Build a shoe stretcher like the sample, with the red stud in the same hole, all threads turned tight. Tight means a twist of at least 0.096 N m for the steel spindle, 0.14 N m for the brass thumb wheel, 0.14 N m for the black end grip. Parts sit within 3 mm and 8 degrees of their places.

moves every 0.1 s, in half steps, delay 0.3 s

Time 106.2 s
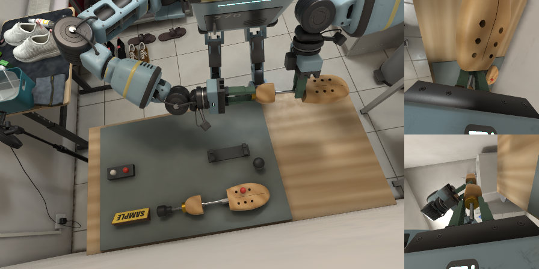C568 R521654335600501504499600499031e403620362 L552658337502591458504458409015e627606370

R498500499
R500500500500500500515
hold
hold
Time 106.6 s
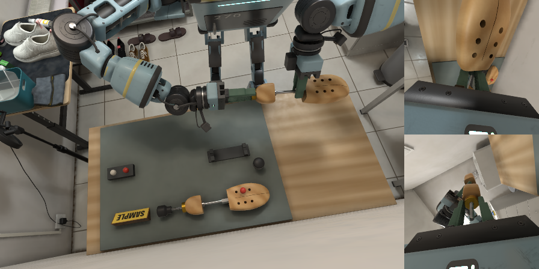C568 R521653335600502504498598519031e405617362 L552658336502591459505459409015e627606370

hold
R497500501
R487500500
R473500500
R449500499
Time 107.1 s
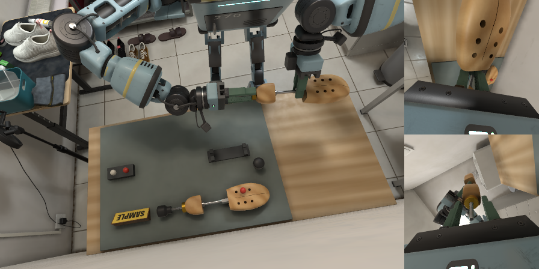C568 R521653335600502504498598519046e405618362 L552658336502591458505458409015e627606370

R428498497e454498542
R414500497499500502500e444510552
R411502495496500503504e445518555
R429504489482498509500e459514544
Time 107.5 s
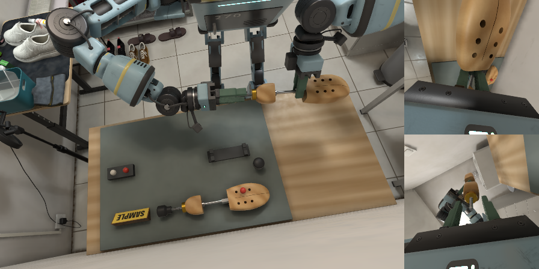C568 R513654334600501504498598519046e401616365 L552658336502591458505458409015e627606370

R455510482463496515500e477504527
R489516474443492525500
R516522468426486532500
R531524466418480537500e538470465
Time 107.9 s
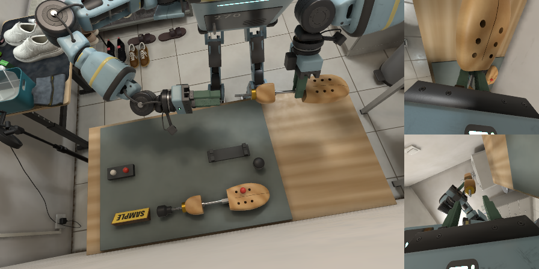C568 R496654332600507504493599509050e389619376 L552658337502591458505458409015e627606370

R534526464416474538500e544470462
R535524462416466538500e553468457
R535524462420460538500e560468457
R532524463425454538500e564470458
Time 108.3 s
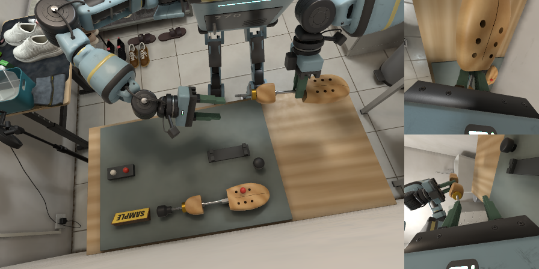C568 R499659326594533504472584453050e393615373 L552658336502591458505458409015e627606370

R532524463428448540500e572466460
R532522463433442540500
R530522464437436540500e585478460
R530522464444432539500e582494463
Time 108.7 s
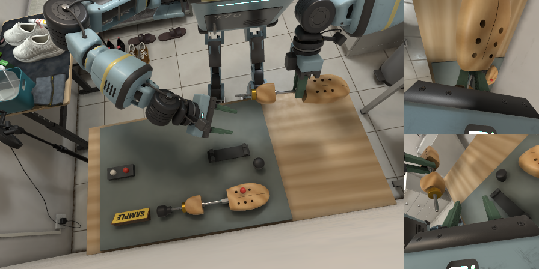C568 R506664318581558504476540412050e406608364 L552658337502591458505458409015e627606370

R530520464449430539500
R529518461455426540500
R529518461461422541500
R530518464468418540500
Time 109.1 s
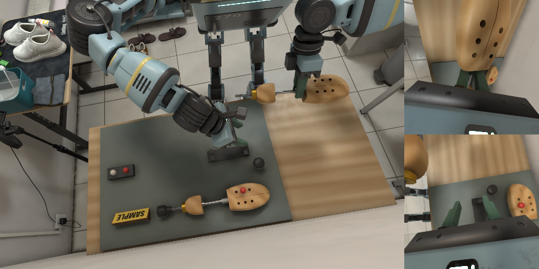C568 R514669309555584503525488404050e424604355 L552658337502591458505458409015e627606370

R530516464473416540500
R526520466481422537500
R523524472490430533500
R517532480494448524500
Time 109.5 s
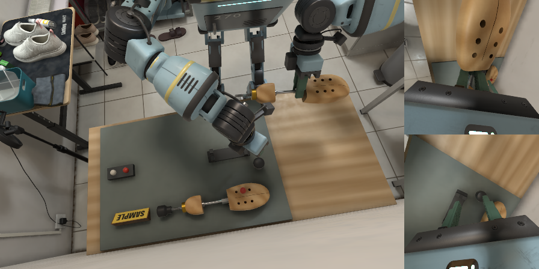C568 R520673302529596502574479436050e446605349 L552658336502591458505458409015e627606370

R512540486496468516500
R504536493498484508500
R501526498
R500514500
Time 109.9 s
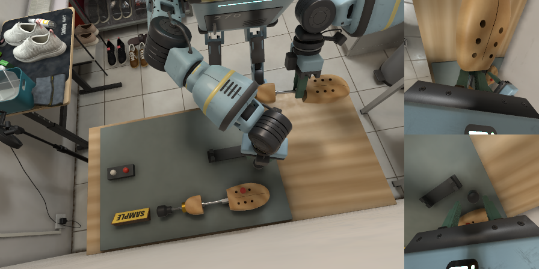C568 R525680295502600501599498486050e468612347 L552658336502591458505458409015e627606370

hold
hold
hold
R499506497
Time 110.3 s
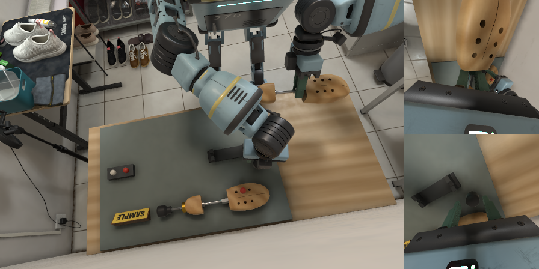C568 R526684295500600500600500491050e471616347 L552658336502591458505458409015e627606370

R500516496
R502532496
R502542496
R501536498
R501522498
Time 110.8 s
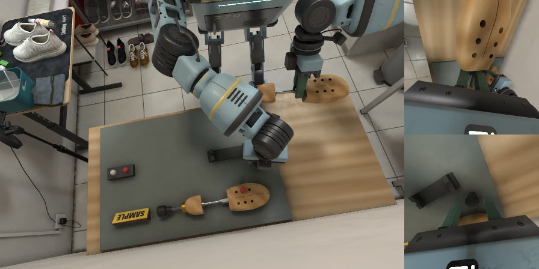C568 R526686294500600500600500491050e471617347 L552658337502591458505458409015e627606370

R500510500
hold
hold
R500498500500500500460
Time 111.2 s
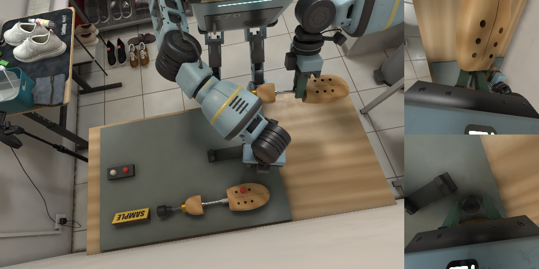C568 R526694294500600500600500490050e472622346 L552658336502591458505458409015e627606370

R500498500500500500460
R500500500500500500460
R500500500500500500490
R500500500500500500490
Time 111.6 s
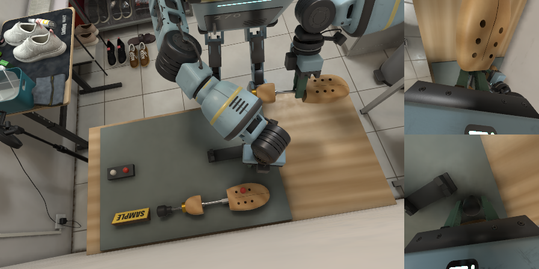C568 R526694294500600500600500490036e472622346 L552658336502591458505458409015e627606370

R500500500500500500490
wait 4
R500488500
R499472502
R498454504500494496500
R495442506500484491500
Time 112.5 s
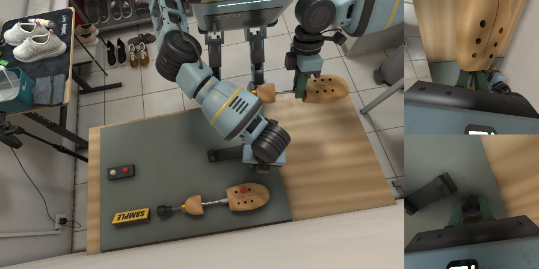C568 R526694294500600500600500490033e473622346 L552658336502591458505458409015e627606370

R486444513499468484500e446454500
R482454522498450477500e417464500
R476466530494432468500e387482501
R471476535487420460500
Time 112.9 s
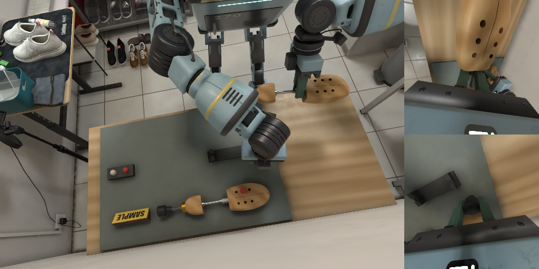C568 R525683295505600500600495499033e469617346 L552658336502591458505458409015e627606370

R470478536480416456500
R471478539474418458500
R471478539468420457500
R469478538462422456500
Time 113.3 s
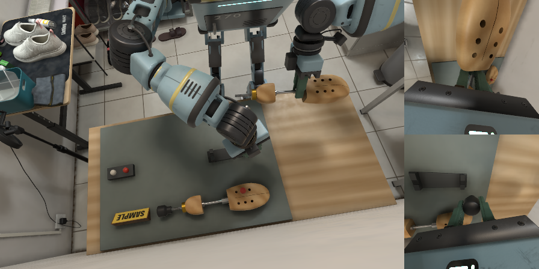C568 R520676301530595500582474551033e446612347 L552658336502591458505458409015e627606370

R469478538455426457500
R469476538448432456500
R470476536444436456500e421560545
R470476536441442457500
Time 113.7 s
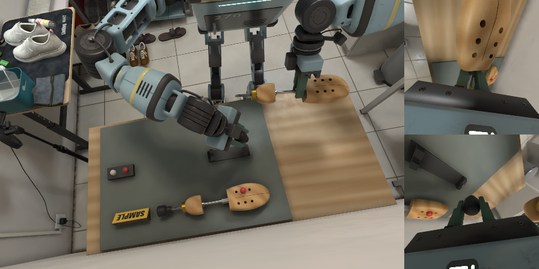C568 R513671310559581502529477593033e420622351 L552658336502591458505458409015e627606370

R470474536439448457500
R469474534436454458500
R469476534433460459500
R469476534431466458500
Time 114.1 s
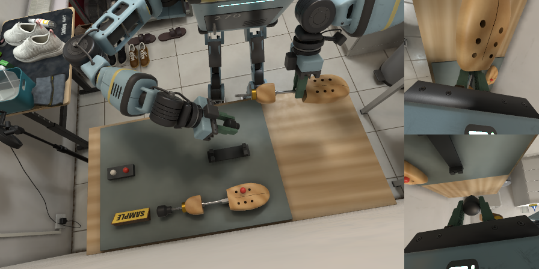C568 R506666318581559502483519597033e402635361 L552658336502591458505458409015e627606370

R469476534431470458500
R468474531429476459500e473548553
R471474530428482461500e478544552
R480478530433486464500e487544543
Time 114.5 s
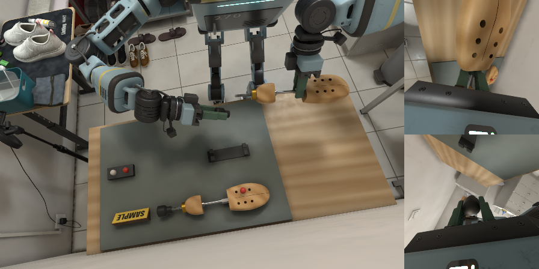C568 R498660325594533503473570566033e392649373 L552658336502591458505458409015e627606370

R491482527442492468500e497546532
R511486519458496476500e510546516
R526492511475498487500e521542499
R527496505489500495500e520530492
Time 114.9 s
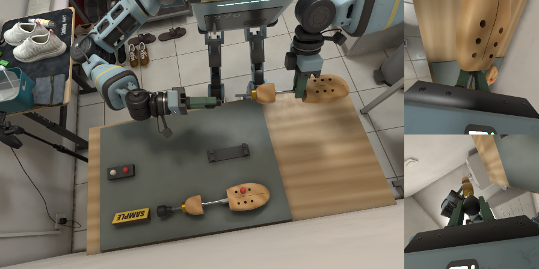C568 R493655331600508504491598520033e387659384 L552658337502591458505458409015e627606370

R521498502e515520492
hold
R504500502
hold
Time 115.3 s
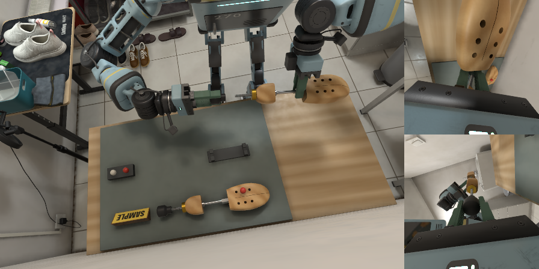C568 R497654333600500504500600504033e390668386 L552658336502591458505458409015e627606370

hold
R504500500
R511500501
R517500502
R521500504499500497500
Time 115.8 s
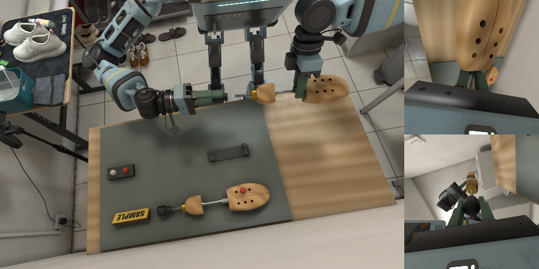C568 R498654334600500504500600504033e391669385 L552658336502591458505458409015e627606370

R521500504
R517500502
R513500500
R513500500
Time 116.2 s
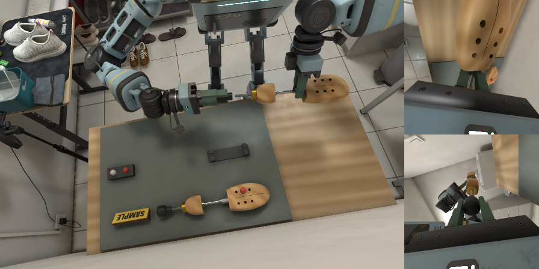C568 R502654334600499504501600503033e392670384 L552658336502591458505458409015e627606370

R511500501
R506500501
hold
hold
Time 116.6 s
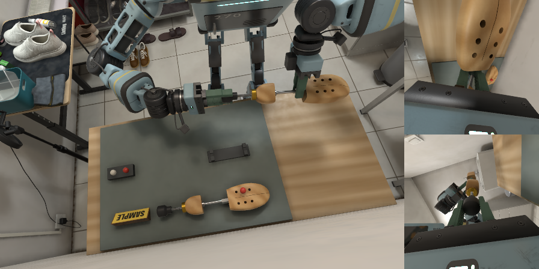C568 R506654334600499504501600504033e394671382 L552658337502591458505458409015e627606370

R502500501546500503500
R502500501593500507500e485462490
R501500503609498506500
R501500503609498506500
R501500503609498506500e489458490
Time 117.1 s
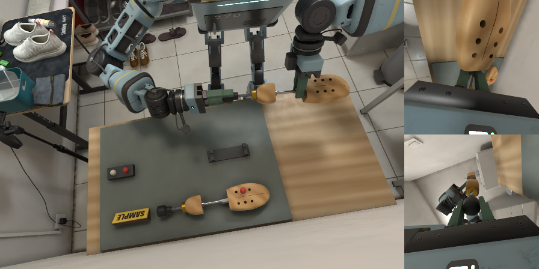C568 R506654334600499504501599517033e394670381 L552658337503591458505458409015e627606370

R501500503609496506500
R501500503611496507500
R501500503609496506500
R500500504609496506500e497466489
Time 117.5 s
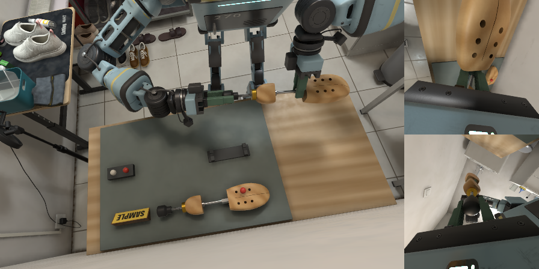C568 R506654334600499503498562578033e391662380 L552658337503591458505458409015e627606370

R500500504609496506500
R500500504610494504500
R500500504610494504500e498466490
R500498504608494504500
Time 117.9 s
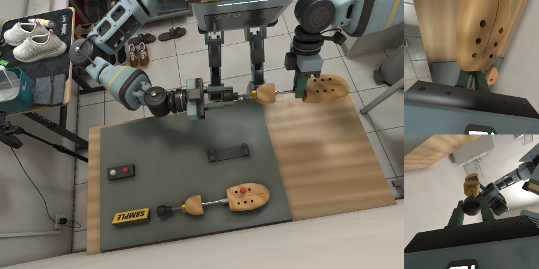C568 R506654334600499502498474596033e389654378 L552658337503591458505458409015e627606370

R501498503610496504500
R501498503608496504500
R501498503608498504500e503468490
R501498503611498503500
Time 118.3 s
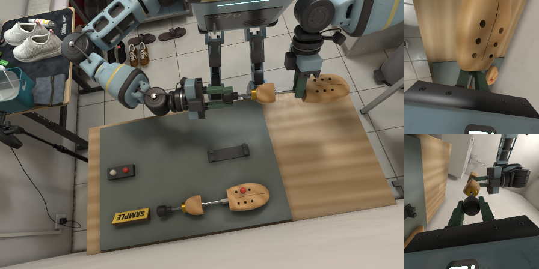C568 R506654334600500503499411545033e389647377 L552658337503591458504458409015e627606370

R501498503610498504500
R500498500608500504500
R500500500608500504500e507466490
R500500500607500505500
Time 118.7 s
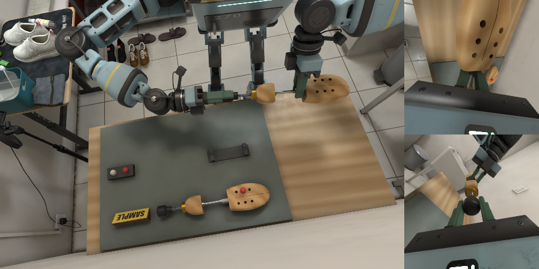C568 R506654334600500504501407463033e389640375 L552658337503591458504458409015e627606370

R500498500609500506500
R499500502609500506500
R499500502609500506500
R500500500609498506500
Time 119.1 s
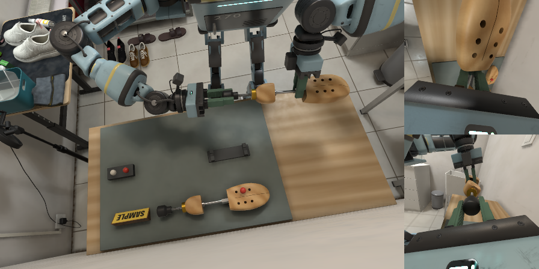C568 R506654334600499504504464407033e390633373 L552658337502591458504458409015e627606370

R500500500609498506500e513460491 Le500498500
R499500502609498506500
R499500502608498508500
R497500501609498506500
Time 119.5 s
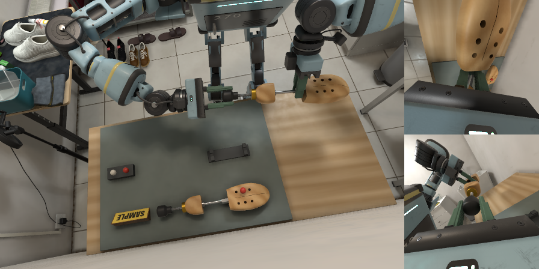C568 R506654334600499504504536407033e392627372 L552658337502591458504458409015e627606370

R497500501600500506500e517462493
R497500501563500503500
R500502500523498503500
R498502499504498502500
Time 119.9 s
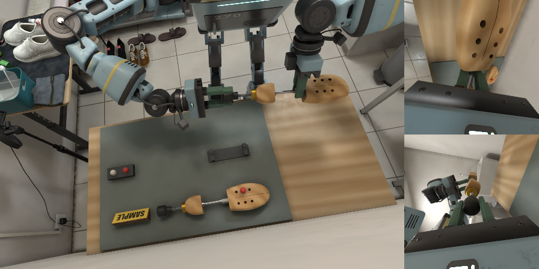C568 R506654334600499504502593464033e395619370 L552658337502591458505458409015e627606370

hold
R497500501497500501515
hold
hold
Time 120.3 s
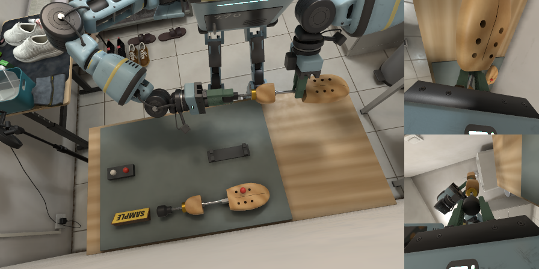C568 R506654334600499504501600502033e396615369 L552658337502591458505458409015e627606370

R500500500500500500500
R502500501494500499500
R501500503454498497500e483540507
R501500503412500496500e473562513
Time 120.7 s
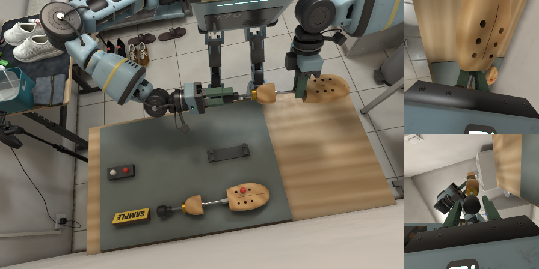C568 R506654334600499504501600502048e396615370 L552658336503591458505458409015e627606370

R498500499395502494500
R500500500391500494500
R500500500391500494500
R500500500393500495500
